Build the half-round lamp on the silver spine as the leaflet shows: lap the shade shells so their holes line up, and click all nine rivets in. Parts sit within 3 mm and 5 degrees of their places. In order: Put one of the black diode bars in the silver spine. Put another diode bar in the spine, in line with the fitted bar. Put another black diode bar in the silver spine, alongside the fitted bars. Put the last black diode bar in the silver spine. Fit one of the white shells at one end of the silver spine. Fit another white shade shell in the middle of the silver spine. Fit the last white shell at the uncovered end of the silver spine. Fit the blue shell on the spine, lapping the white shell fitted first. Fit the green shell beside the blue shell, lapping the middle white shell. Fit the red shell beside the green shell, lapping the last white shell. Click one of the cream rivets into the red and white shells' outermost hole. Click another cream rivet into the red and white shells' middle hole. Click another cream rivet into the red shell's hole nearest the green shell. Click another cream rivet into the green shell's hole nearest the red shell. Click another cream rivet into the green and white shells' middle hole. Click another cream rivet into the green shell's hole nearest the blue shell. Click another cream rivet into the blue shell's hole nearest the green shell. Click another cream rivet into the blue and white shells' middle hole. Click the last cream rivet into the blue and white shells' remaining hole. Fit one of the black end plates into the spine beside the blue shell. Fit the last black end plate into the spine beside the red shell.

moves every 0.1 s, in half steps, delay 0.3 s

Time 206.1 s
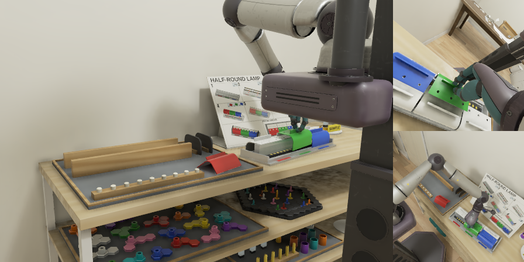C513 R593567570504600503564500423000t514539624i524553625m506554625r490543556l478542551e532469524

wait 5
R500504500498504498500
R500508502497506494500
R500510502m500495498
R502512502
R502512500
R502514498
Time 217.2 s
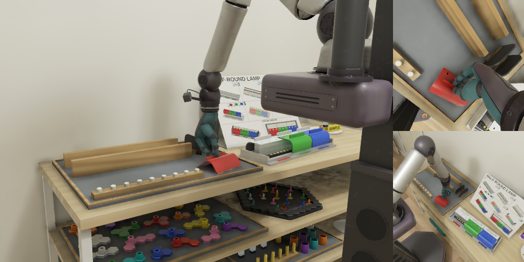C513 R515579525544578457444562555000t515539624i523553625m507554625r490540561l479539555e538439515

R520410509505502505500
R546406519512502510500
R579422534519504517500i499494498r499501499l500501499
R607450545526504522500
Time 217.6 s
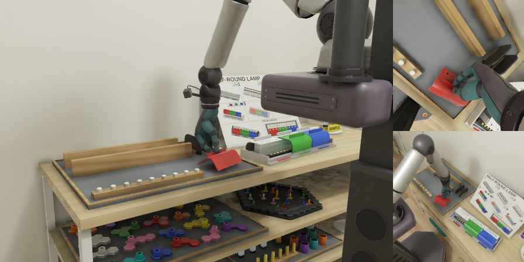C513 R516573525544579457444561555000t515539624i523553625m507554625r491541558l479540553e541432512

R624474550531506525500
R630486553535506527500r500501499l500501499
R632492553535506529500
R630494553535506529500
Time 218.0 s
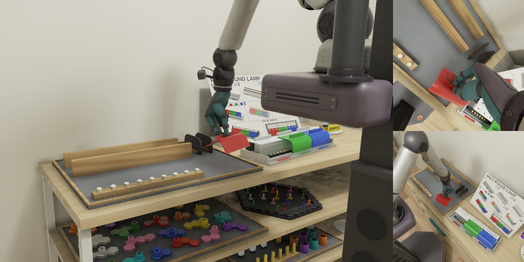C513 R528561531535587465440549563000t515539624i523553625m507554625r490542557l479541552e556421509

R632498553535506529500
R628500552535506529500
R624506550535506527500
R600512540528504522500
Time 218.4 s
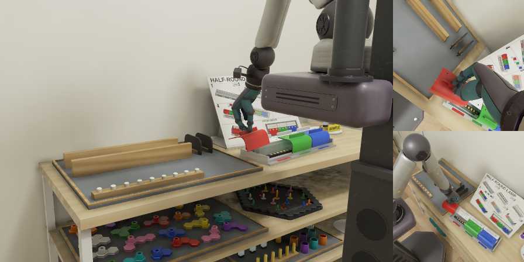C513 R545561540522596480436529571000t515539624i524553625m507554625r490542556l478542551e571419512

R567520525519502515500
R535526513510502509500
R517528505e512530522
R509524503502502502500
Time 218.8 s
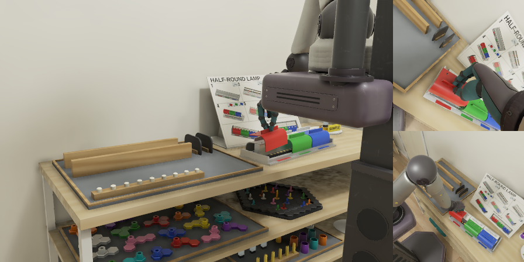C513 R564562549507600498436506576000t515539624i524553625m507554625r490542556l478542551e597423515

hold
R502506500502500500500
hold
R502500498
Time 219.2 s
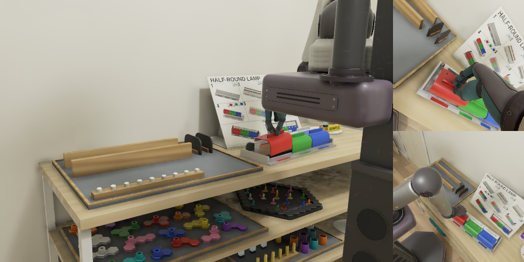C513 R569567551503600502436501577000t515539624i524553625m507554625r490542556l478542551e603429519

hold
hold
hold
hold
